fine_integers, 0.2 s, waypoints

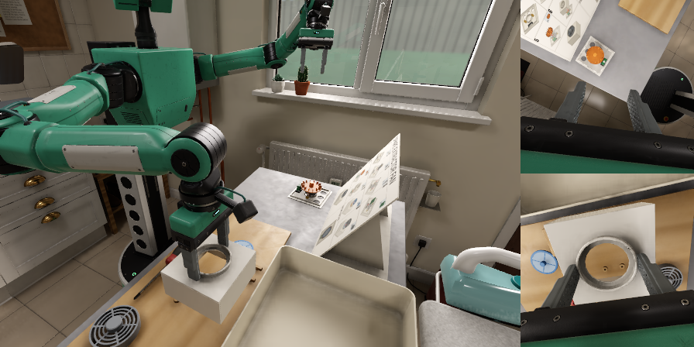R 617 -585 167, 1 1 -100, -14 -99 -1, 77. L 673 52 433, 6 -36 -93, -98 -19 1, 56. Base. Camera 810 -886 525, -28 84 -47, 94 33 3
61671,-58503,16702,-31214,2245,-194,7715,67338,5168,43308,22090,-18252,4179,5570,0,0,0

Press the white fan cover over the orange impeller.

62740,-53431,16751,-31199,2383,-174,6729,67302,5197,43337,22090,-18255,4191,5570,-3,-1,3
